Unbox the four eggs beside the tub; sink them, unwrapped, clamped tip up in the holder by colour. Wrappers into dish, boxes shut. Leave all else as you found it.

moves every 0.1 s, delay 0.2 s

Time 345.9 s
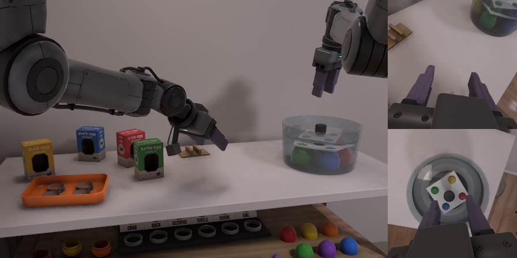C515 R594544509495597525580489560046e579509408 L514571472551564558575500434061e447514363

done
